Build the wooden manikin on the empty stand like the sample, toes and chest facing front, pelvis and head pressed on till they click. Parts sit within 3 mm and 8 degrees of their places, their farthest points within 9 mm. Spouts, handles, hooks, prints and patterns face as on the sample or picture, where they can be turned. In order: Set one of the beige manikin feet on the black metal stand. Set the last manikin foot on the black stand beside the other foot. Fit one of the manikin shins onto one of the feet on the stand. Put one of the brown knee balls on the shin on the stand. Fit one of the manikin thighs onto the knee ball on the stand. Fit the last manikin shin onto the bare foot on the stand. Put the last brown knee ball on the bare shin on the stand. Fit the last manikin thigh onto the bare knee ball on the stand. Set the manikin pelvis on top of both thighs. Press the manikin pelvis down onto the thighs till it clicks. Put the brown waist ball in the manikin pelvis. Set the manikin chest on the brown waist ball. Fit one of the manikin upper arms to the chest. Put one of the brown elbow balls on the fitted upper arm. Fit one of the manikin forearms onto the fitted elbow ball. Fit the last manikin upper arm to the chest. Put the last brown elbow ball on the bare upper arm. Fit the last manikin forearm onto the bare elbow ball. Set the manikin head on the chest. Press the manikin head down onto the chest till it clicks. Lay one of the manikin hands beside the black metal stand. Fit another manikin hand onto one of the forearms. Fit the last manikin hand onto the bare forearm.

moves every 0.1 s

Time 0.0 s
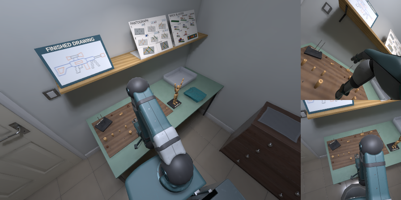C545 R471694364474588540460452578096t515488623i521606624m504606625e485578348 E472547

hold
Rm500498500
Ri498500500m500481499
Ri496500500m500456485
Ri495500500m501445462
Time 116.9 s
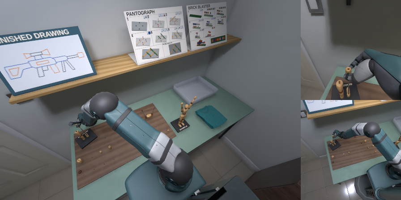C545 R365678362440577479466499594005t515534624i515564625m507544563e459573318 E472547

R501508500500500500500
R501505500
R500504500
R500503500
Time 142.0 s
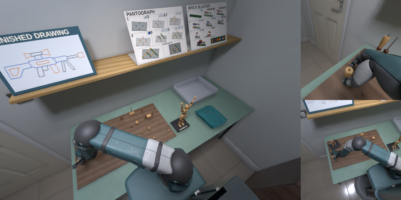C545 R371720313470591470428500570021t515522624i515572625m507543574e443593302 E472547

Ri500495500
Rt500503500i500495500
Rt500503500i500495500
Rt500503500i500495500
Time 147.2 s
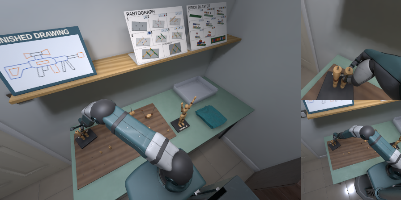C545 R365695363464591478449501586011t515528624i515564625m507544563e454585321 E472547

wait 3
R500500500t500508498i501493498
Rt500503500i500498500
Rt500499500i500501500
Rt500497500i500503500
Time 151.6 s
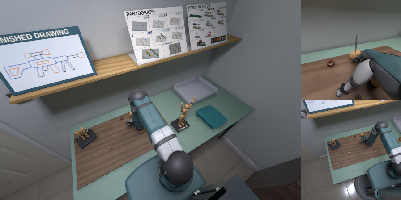C545 R448727402437576514521500598064t515492624i515599626m506543574e483601355 E472547

R492503511
R492500512
R492500512
R494500511
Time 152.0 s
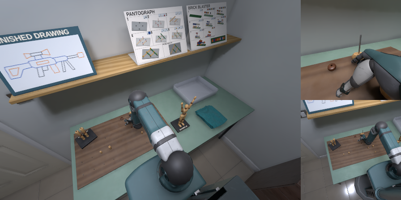C545 R445727406437576513521500598064t515492624i515599626m506543574e483603355 E472547

R497500506
hold
hold
R499498491500499500500
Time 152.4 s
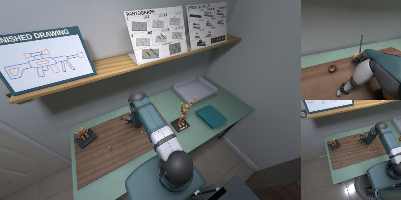C545 R444727407437576513521500598064t515492624i515599626m506543574e483603355 E472547

R498495482500497499500
R505485477500497498500
R515475480500498496500
R524470493500498492500
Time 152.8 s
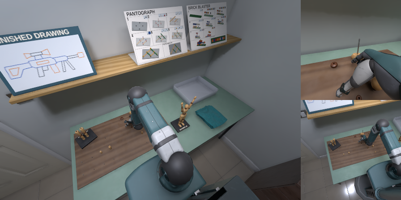C545 R448720399440579511517499598064t515492624i515599626m506543574e483595354 E472547

R528472508499496487500
R526481526498495484500
R520492539497494484500
R511498547498494487500
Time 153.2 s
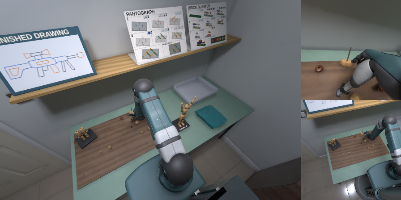C545 R458714411458591505510499600064t515492624i515599626m506543574e491584354 E472547

R503499548498495490500
R499499541499497493500
R497499530499498496500
R498499516
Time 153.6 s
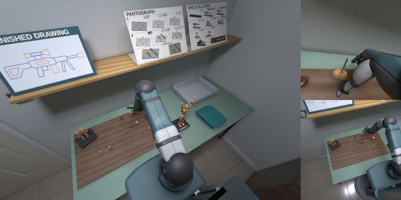C546 R457714426466594501505501600064t515492624i515599626m506543574e493588356 E472547

hold
R501499501
hold
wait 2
Rt500512500i500491500
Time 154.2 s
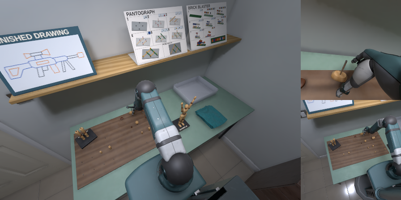C545 R458714426466594501505500600064t515492624i515599626m506543574e493589357 E472547

hold
Rt500511499i500492499
Rt500510499i500492499
Rt500512500i500490500
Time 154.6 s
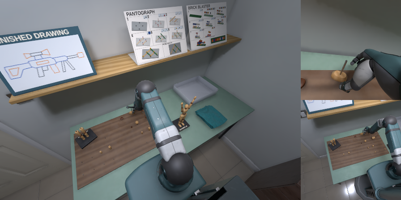C545 R458714426466594502505500600041t515508624i515586625m506543574e493589357 E472547

Rt500506500i500490500
Rt500504500i500495500
Rt500499500i500499500
Rt500505500i501496500m500500499
Rt500502500i500499500m500501500
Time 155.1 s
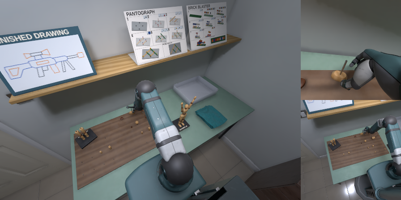C545 R458714426466594502505500600030t515515624i515578626m506543574e493589357 E472547

Rt500503500i500496500m500500499
Rt500500501i500501500m500500501
Rt500500501
Rt500499500
hold
hold
hold
Rt500501500
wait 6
R499504500
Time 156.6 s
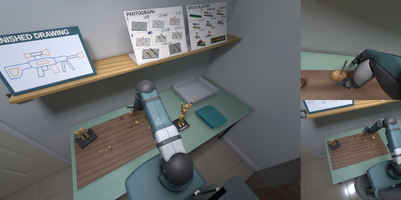C545 R458714426466594502505500600030t515516624i515578626m506544575e493589357 E472547

R496510500500499500500
R494514500
R493516500
R494516500501499500500
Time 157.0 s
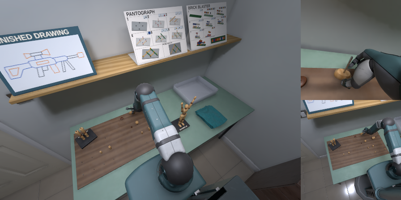C545 R455720426466594501504500600030t515516624i515578626m506544575e492594357 E472547

R494516500501499500500
R494515500500499500500
R495513501
R497510500
